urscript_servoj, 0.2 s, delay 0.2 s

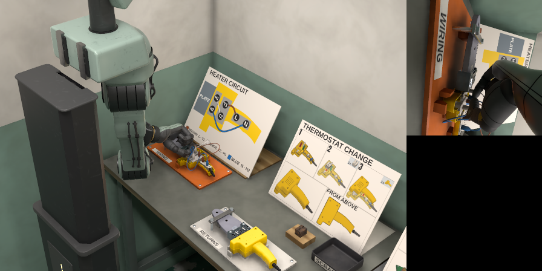R joints -56 21 61 -68 -74 26, 567 315 66, 41 -74 -53, 89 45 5, 0, tips 22 45 129, 25 66 131, 8 54 75, -14 52 67. Torso joints 739. Camera -674 -1139 1396, 56 62 -55, 74 -67 -1
servoj([-0.9696, 0.3612, 1.0589, -1.1898, -1.2895, 0.4535])
rq_move(255)
set_thumb([0.022, 0.045, 0.129])
set_index([0.025, 0.066, 0.131])
set_middle([0.008, 0.054, 0.075])
set_ring([-0.014, 0.052, 0.067])
set_torso([0.739])

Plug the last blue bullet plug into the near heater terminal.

servoj([-0.9746, 0.3738, 1.0320, -1.1932, -1.2890, 0.4681])
set_thumb([0.025, 0.061, 0.120])
set_index([0.029, 0.049, 0.120])
